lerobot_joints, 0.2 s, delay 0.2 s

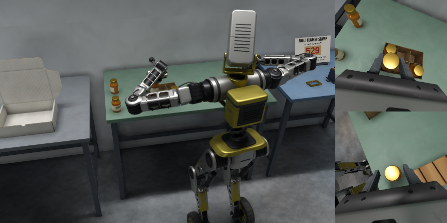R joints 101 80 -111 131 -83 47 -20, 364 -188 111, 23 54 -81, 92 -40 0, 64. L joints 48 74 -40 129 -123 77 49, 462 300 176, 65 -1 -76, -2 -100 0, 42. Torso joints 385. Base. Camera -1128 790 1174, 75 -27 -60, -34 -94 1
{"right_j1.pos": 101.2, "right_j2.pos": 79.5, "right_j3.pos": -110.9, "right_j4.pos": 131.1, "right_j5.pos": -83.0, "right_j6.pos": 46.6, "right_j7.pos": -20.3, "right_grip.pos": 58, "left_j1.pos": 48.0, "left_j2.pos": 73.6, "left_j3.pos": -39.8, "left_j4.pos": 129.0, "left_j5.pos": -122.7, "left_j6.pos": 76.8, "left_j7.pos": 48.7, "left_grip.pos": 39, "t1.pos": 385.3, "forward.pos": 0.0, "left.pos": 0.0, "turn_left.pos": 0.0}

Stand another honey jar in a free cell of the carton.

{"right_j1.pos": 98.8, "right_j2.pos": 78.9, "right_j3.pos": -112.1, "right_j4.pos": 130.9, "right_j5.pos": -86.2, "right_j6.pos": 44.3, "right_j7.pos": -19.9, "right_grip.pos": 28, "left_j1.pos": 41.0, "left_j2.pos": 74.4, "left_j3.pos": -42.9, "left_j4.pos": 128.9, "left_j5.pos": -130.3, "left_j6.pos": 69.8, "left_j7.pos": 51.4, "left_grip.pos": 29, "t1.pos": 385.4, "forward.pos": 0.0, "left.pos": 0.1, "turn_left.pos": 0.0}
